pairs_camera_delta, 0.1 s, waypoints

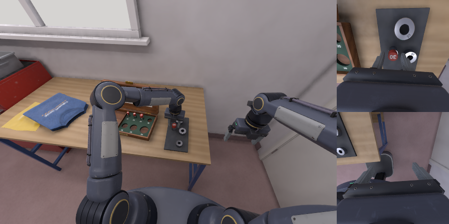R 320 125 552, 0 68 73, 99 10 -10, 110. L 36 79 772, -1 68 73, 97 18 -16, 46. Base. Head 8 47. Camera 1480, 0 -68 -73

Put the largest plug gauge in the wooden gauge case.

R: position x=-1 y=+0 z=+0 rotation rx=+0.1 ry=+0.0 rz=+0.0 | L: position x=+0 y=+5 z=+4 rotation rx=-0.1 ry=+0.1 rz=+0.1 | base forward=+0 left=+0 turn_left=+0.0 | head pan=+0.8 tilt=+0.1
